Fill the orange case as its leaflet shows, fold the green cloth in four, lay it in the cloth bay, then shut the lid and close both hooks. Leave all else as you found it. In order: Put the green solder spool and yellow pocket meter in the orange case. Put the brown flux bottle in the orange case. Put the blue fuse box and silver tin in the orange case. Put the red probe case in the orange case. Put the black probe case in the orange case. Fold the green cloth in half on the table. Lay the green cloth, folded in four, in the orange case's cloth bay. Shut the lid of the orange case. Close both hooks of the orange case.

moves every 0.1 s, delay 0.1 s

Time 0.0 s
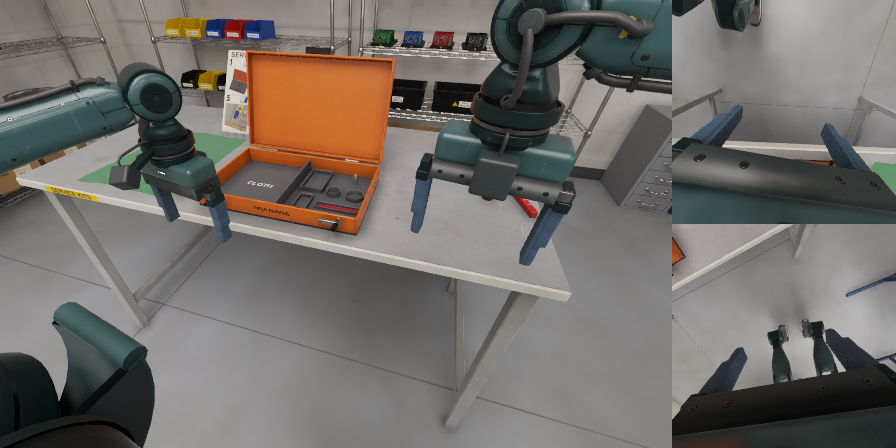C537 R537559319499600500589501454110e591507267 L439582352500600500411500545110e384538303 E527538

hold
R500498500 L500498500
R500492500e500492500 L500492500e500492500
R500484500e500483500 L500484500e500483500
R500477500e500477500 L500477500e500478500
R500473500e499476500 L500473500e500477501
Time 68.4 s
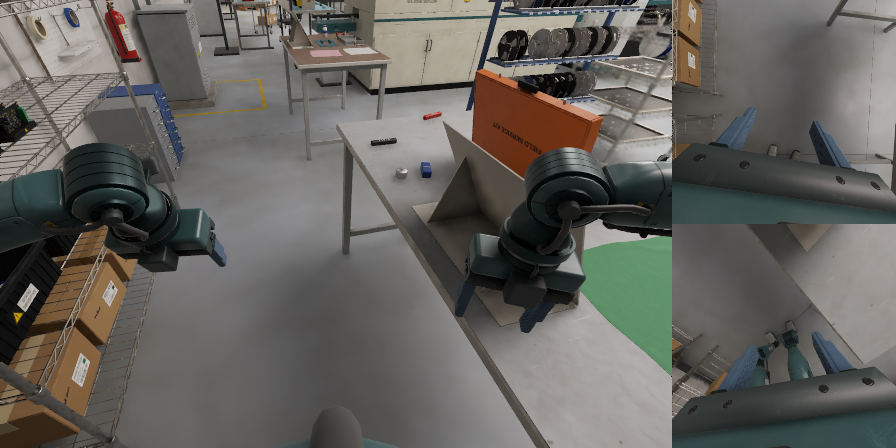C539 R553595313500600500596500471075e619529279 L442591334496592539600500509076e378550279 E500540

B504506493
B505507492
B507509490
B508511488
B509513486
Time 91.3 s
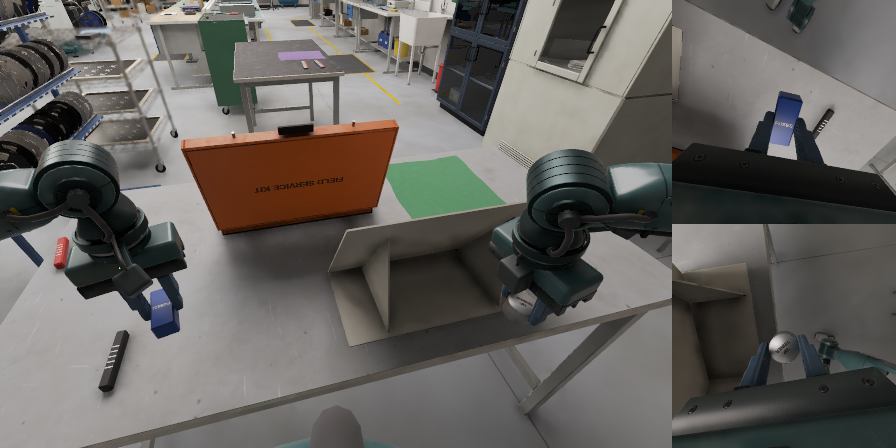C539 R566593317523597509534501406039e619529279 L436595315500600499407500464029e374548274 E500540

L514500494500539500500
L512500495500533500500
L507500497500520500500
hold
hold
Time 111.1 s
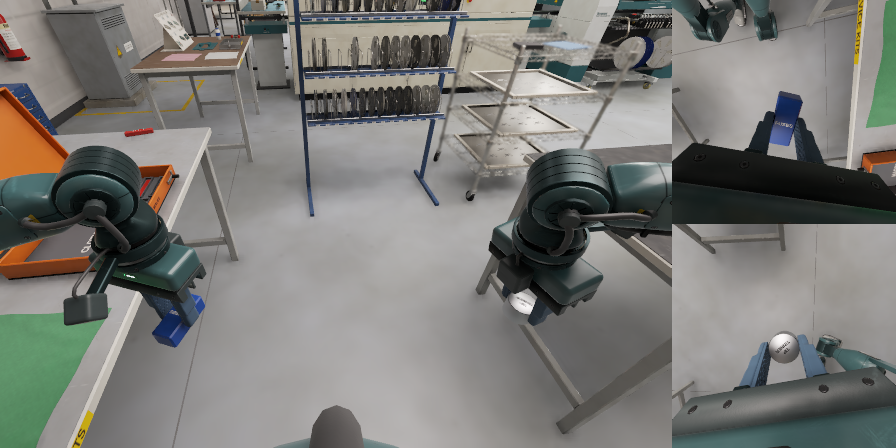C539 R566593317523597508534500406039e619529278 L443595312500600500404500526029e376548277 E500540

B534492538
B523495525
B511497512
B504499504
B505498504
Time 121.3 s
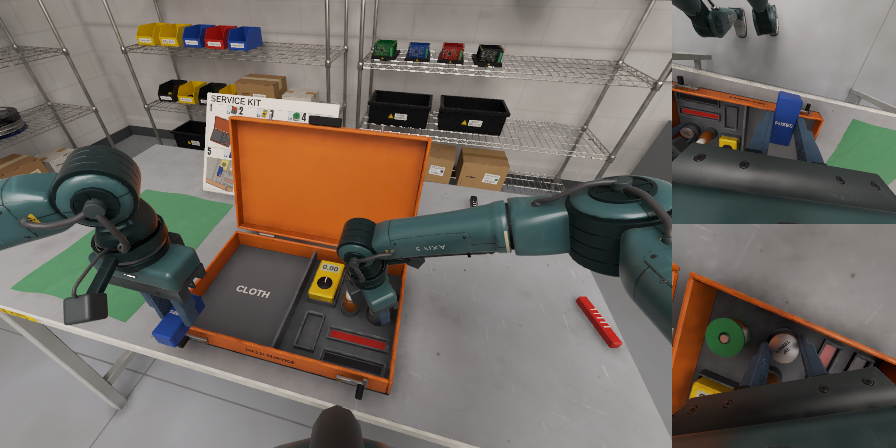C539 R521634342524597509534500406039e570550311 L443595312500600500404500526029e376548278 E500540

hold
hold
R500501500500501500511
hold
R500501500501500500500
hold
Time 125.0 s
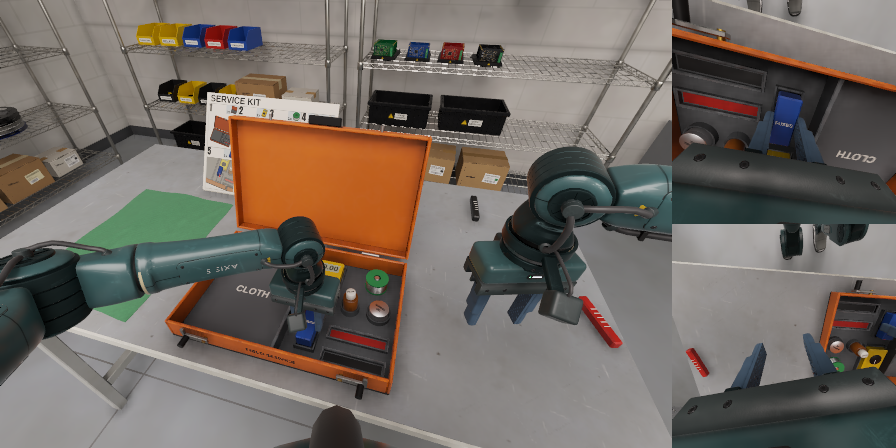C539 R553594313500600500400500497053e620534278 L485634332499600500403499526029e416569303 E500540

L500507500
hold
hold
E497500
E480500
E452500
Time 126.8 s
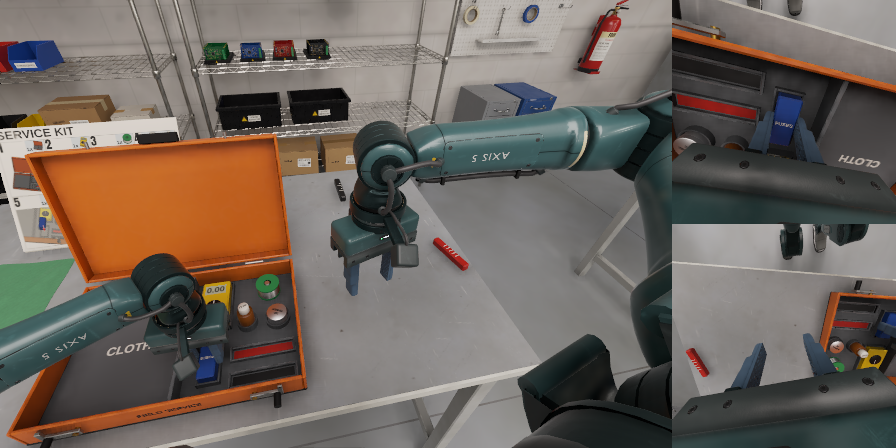C539 R511594329500600500412500453053e586534327 L441635316499600500402499481029e393569259 E474540

R527512527 L500491500
R534515534 L500478499
R539517539 L496472495
R541519541 L490471488
R542519542e514503486 L482470478
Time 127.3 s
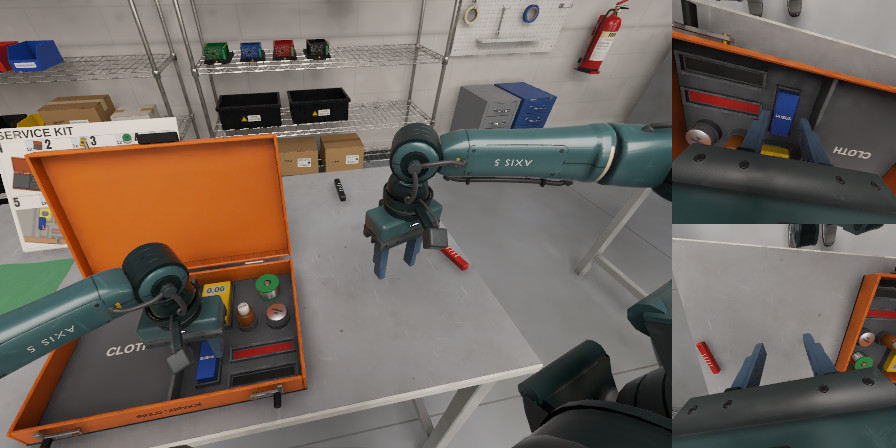C539 R526601343500600500412500453053e596538320 L440628315499600500402500481040e391566259 E474540

R542519543e510501490 L475469469
R542519543 L470467464
R542519542 L469467462
R542519543 L469466462
R541518543 L470467462
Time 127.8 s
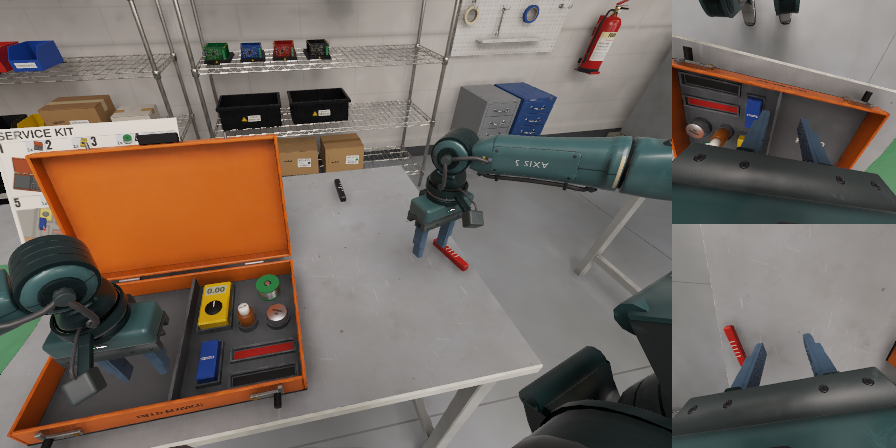C539 R549612366500600499411500453053e601540316 L427611299500600501402500480040e377558243 E474540

R537517539 L473470465
R532515534 L476474470
R524511526 L482480478
R516507518 L487487485
R507504509 L494493492
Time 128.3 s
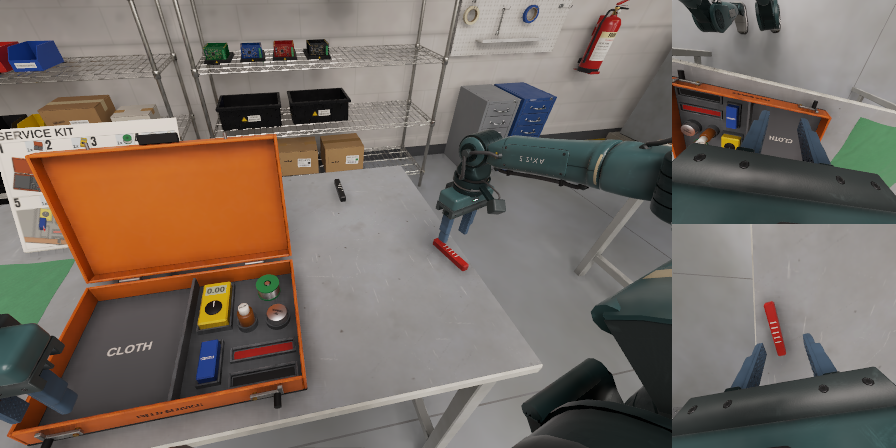C539 R568620385500600499411500453053e597544320 L414596283500600501402500480040e369549223 E474540

R502502503 L498498497
hold
hold
hold
hold
R500511499500501500496
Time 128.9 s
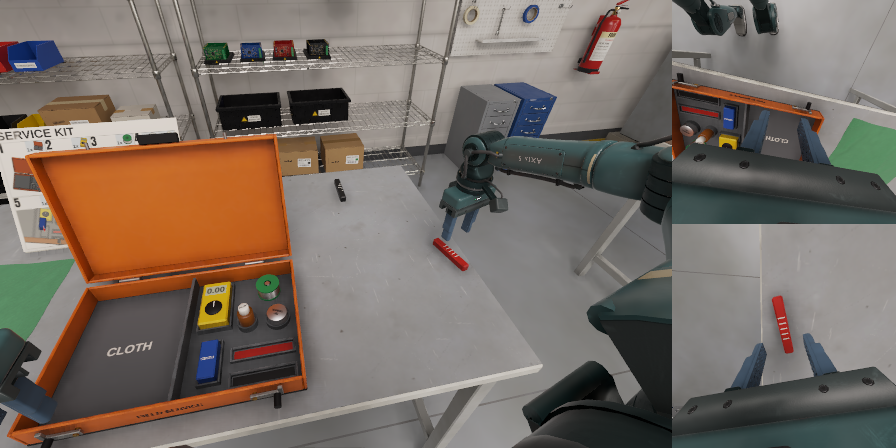C539 R570621387500600500412500453053e596544320 L412595280500600500402500480040e368548220 E474540

R500523498
R501529498500501500496e494505504
R501528498e494506504
R500523499501501500496
R500519499
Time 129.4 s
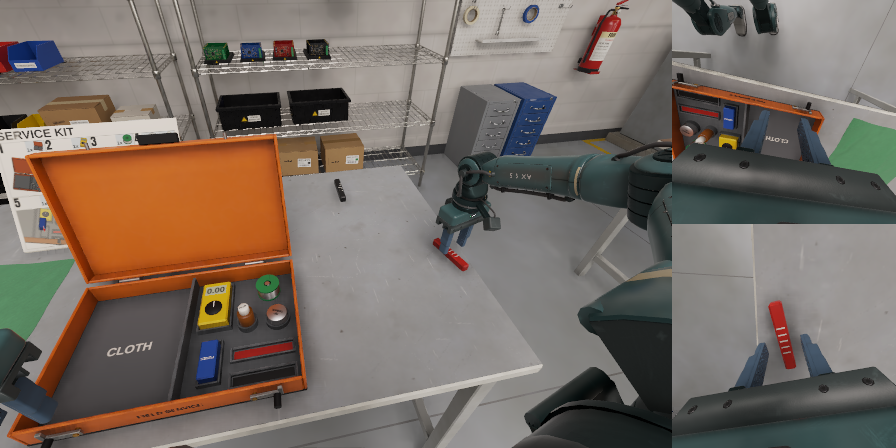C539 R570633386500600500411500455042e594547322 L412595280500600500402500480040e368548220 E474540

R500511500
hold
hold
R500499501500500500496
hold
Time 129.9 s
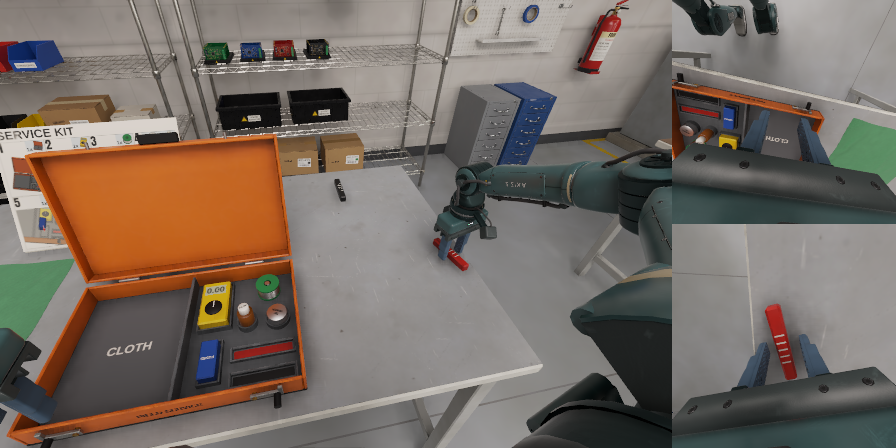C539 R570637386500600500411500455038e592549323 L412595280500600500402500480040e368548221 E474540

R500500500500500500496
hold
R500500500500500500496
hold
R500500500500500500496
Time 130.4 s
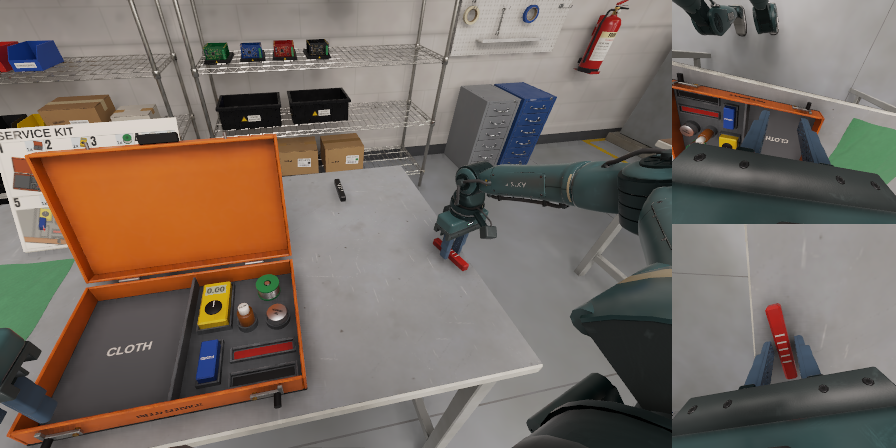C539 R570637386500600500411500455030e592549323 L412595280500600500402500480040e368548220 E474540

hold
R500500500500500500496
hold
R500500500500500500496
hold
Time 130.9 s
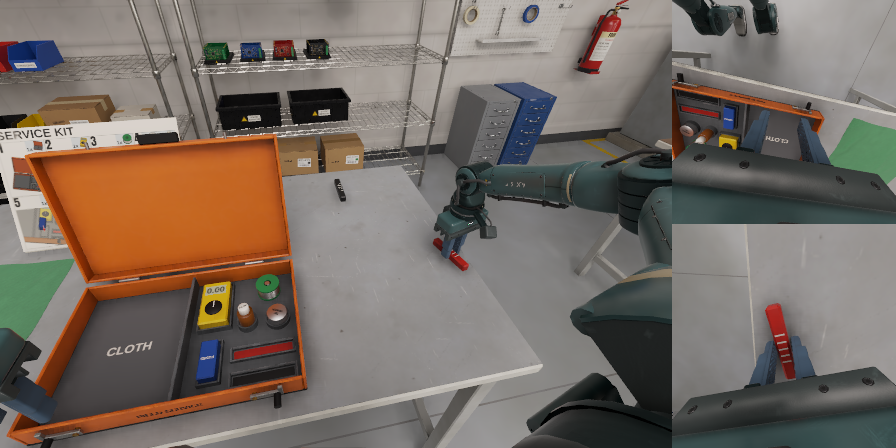C539 R570637386500600500411500455018e592549323 L412595280500600500402500480040e368548220 E474540

R500500500500500500496
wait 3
R500489500
R499478499500499500500
R495472496500494500500
R491473491499487500500
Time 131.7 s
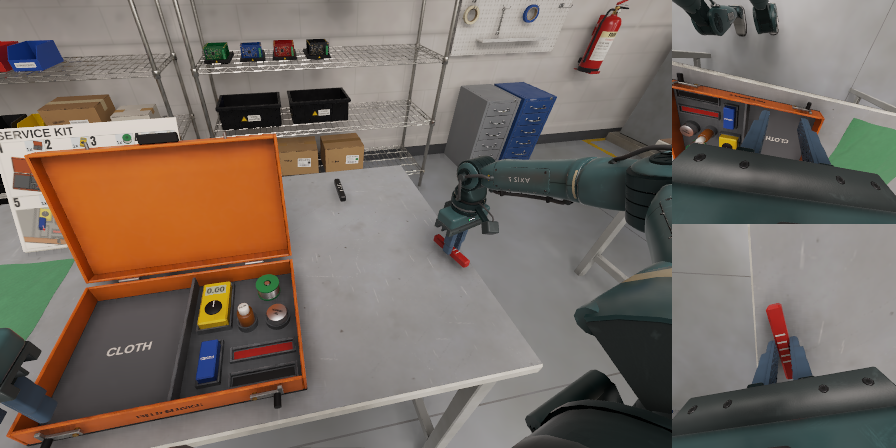C539 R570631386500600501411500454017e595546321 L412595280500600500402500480040e368548220 E474540

R486477486499474500500
R481483481500464500500
R478486478500458500500
R476487477500457500500
R476487476499457500500
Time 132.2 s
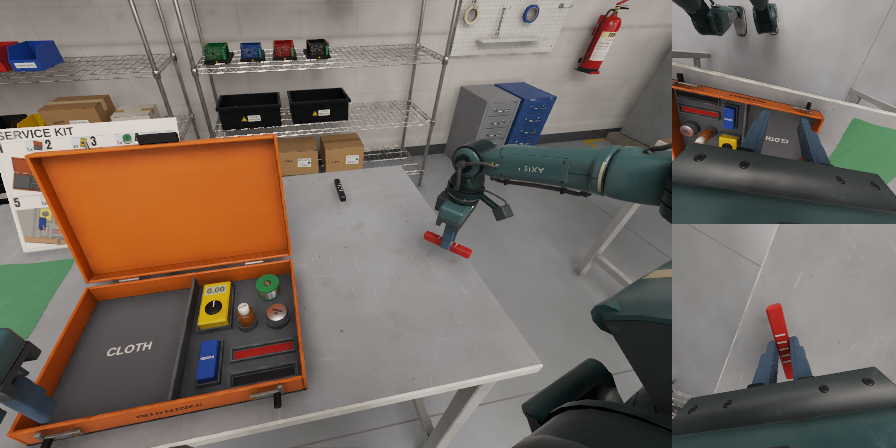C539 R562621378500600501444501417017e599543318 L412595280500600500402500480040e368548221 E474540

R476488477499458500500e504494497
R477488478499458500500e502494498
R477488478499458500500e501497499
R478489479499458500500e501497500
R479489480500458500500e500497500
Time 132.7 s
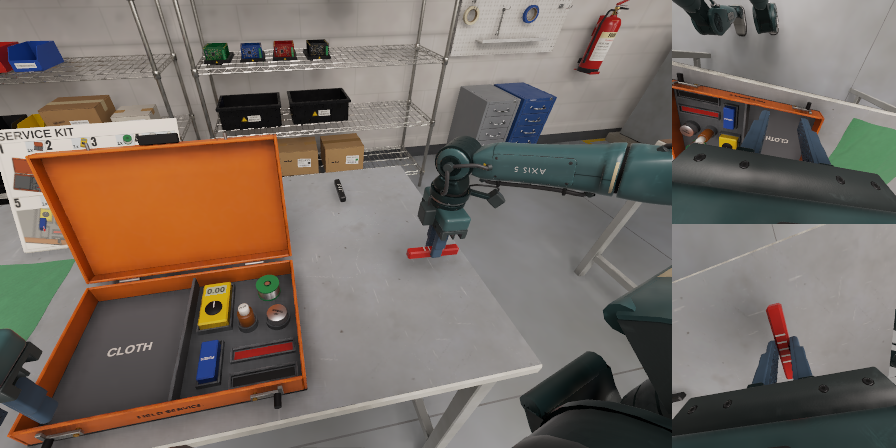C539 R548614365501600500527500404017e601541316 L412595280500600500402500480040e368548220 E474540

R479489480500460500500e499498501
R479489479499462500500e498498502
R476488477499462500500e496497503
R474486475499460500500e493495505
R473486474500459500500e492495507
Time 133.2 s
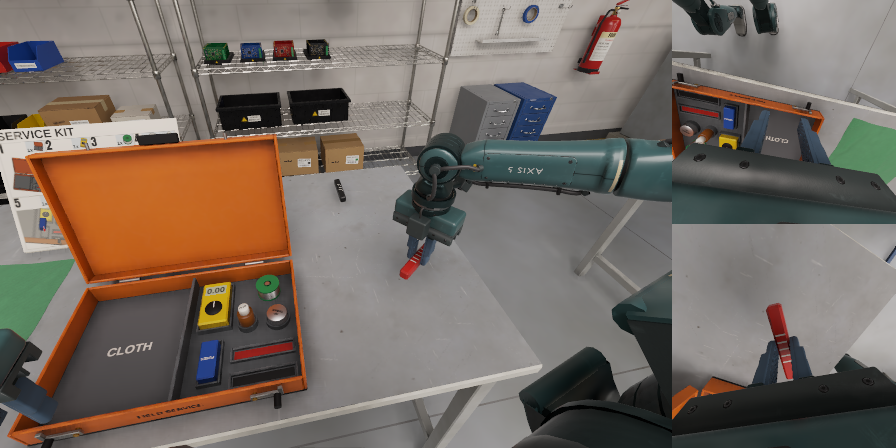C539 R537609355501600501581500441017e600540317 L412595280500600500402500480040e368548220 E474540

R473486474500458500500e491495508
R475487476499461500500
R477488478499463500500
R479489479499462500500
R479489480500459501500
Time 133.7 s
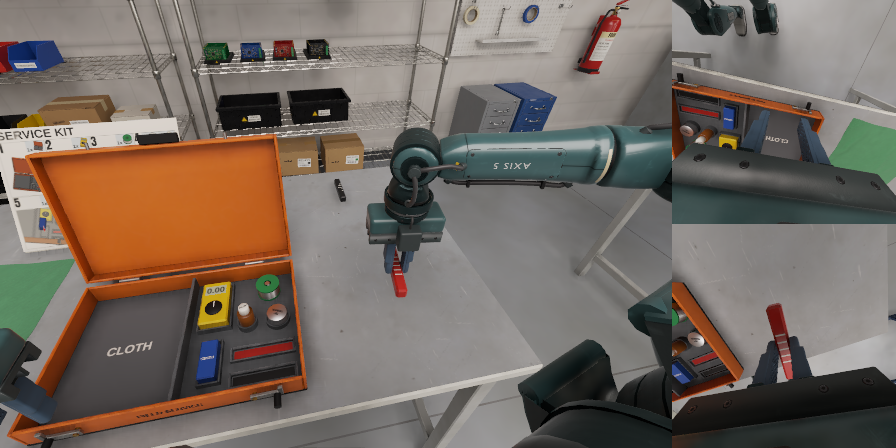C539 R524601341500600501599499511017e595537321 L412595280500600500402500480040e368548220 E474540

R478489480500458501500
R479489480500459500500e482493511
R482490482500465500500e484490509
R486493486500474500500e487494507
R492496493499486500500
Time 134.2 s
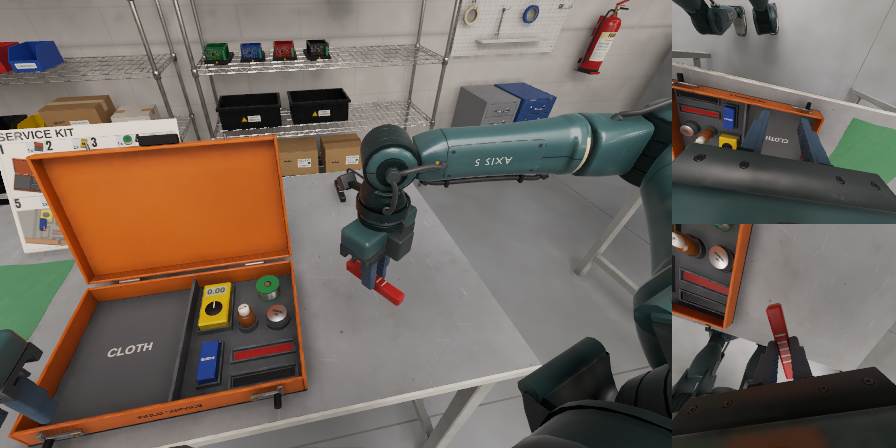C539 R513596331500600501567500574017e587535326 L412595280500600500402500480040e368548220 E474540

hold
R500500500
hold
hold
B499498506
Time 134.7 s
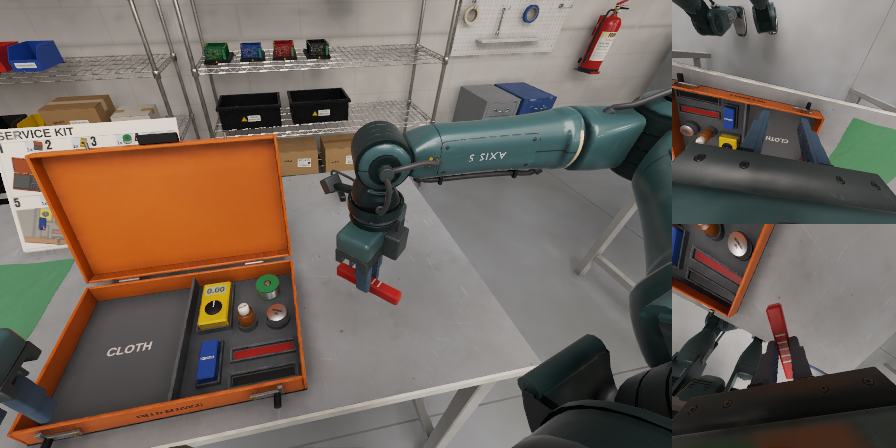C539 R511595329500600500557500582017e585534327 L412595280500600500402500480040e368548220 E474540

B498494516
B496489528
B495485538
B494481548
B493477558
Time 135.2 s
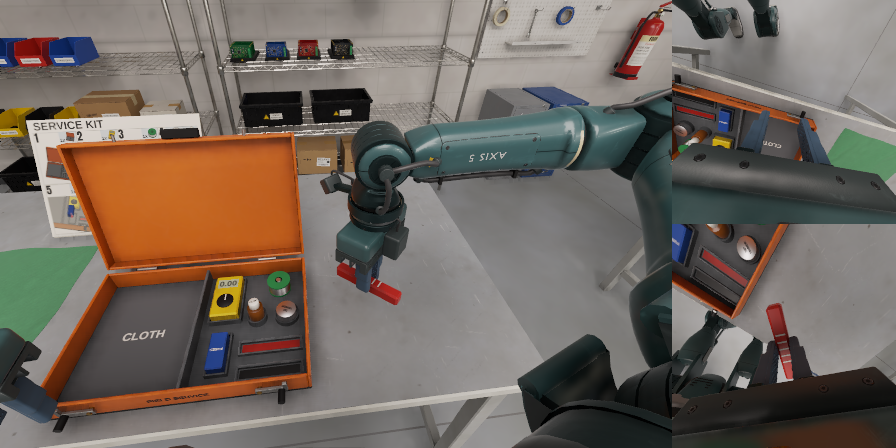C539 R511595329500600500557500582017e586534326 L412595280500600500402500480040e367548223 E474540

B492474566
B491471572
B491470576
B491469578
B491469579
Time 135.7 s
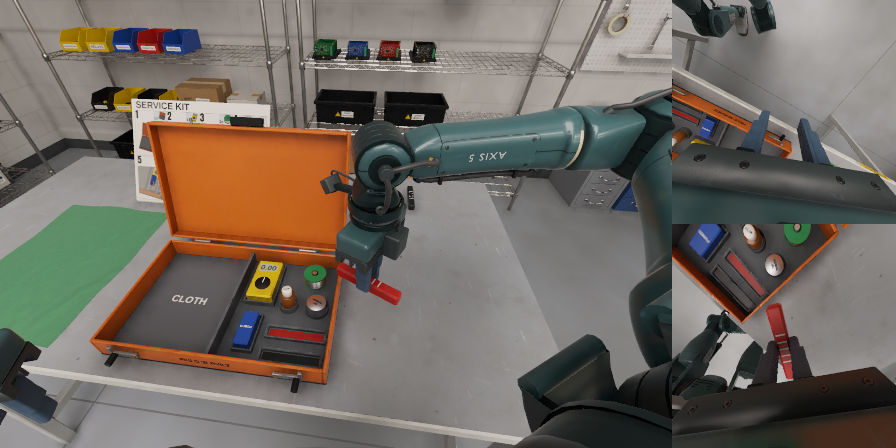C539 R511595329500600500557500582017e586534325 L412595280500600500402500480040e366548224 E474540

B490468579
B491469577
B491471573
B492474567
B493477559
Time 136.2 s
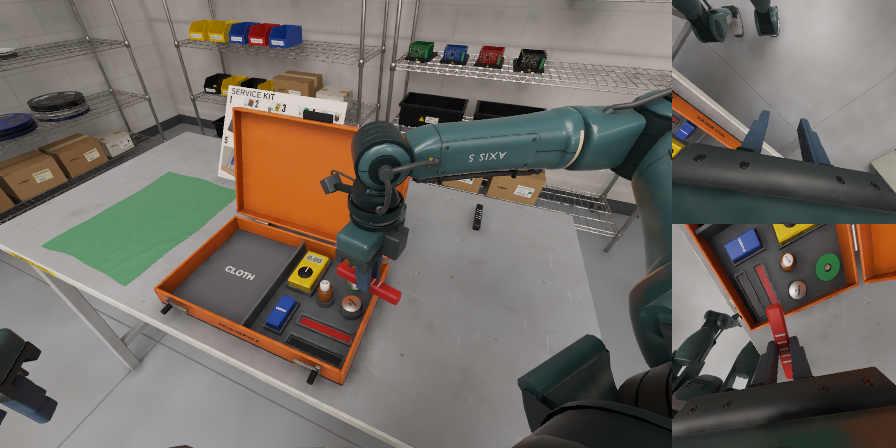C539 R511595329500600500557500582017e586534325 L412595280500600500402500480040e366548224 E474540

B494480551
B495484541
B496488530
B497493519
hold
